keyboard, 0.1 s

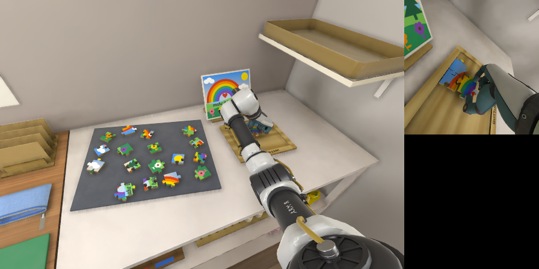R 262 559 622, 0 100 0, 95 0 32, 24, tips 16 20 107, 17 73 108, 6 45 62, -10 42 56, -22 42 51. Base. Head -35 38. Camera 579, 4 68 73, 100 -5 0

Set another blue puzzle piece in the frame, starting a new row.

> f2 x15
